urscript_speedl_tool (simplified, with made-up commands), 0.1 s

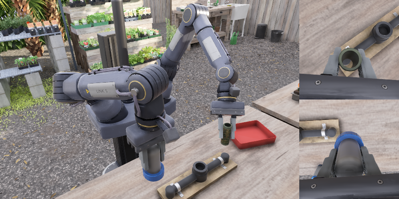R -13 404 387, 0 100 0, -83 0 -56, 40. L 251 486 571, -10 78 -62, -99 0 16, 28. Base. Camera 622, -3 49 87, 100 5 0

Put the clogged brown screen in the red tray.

right: speedl(in_tool([0.000, 0.000, 0.000, 0.00, 0.00, 0.00]), a=5)
right: rq_move(197)
left: speedl(in_tool([-0.133, -0.164, -0.090, 0.21, 0.01, -0.27]), a=5)
left: rq_move(225)
set_base([0.000, 0.000, 0.00])
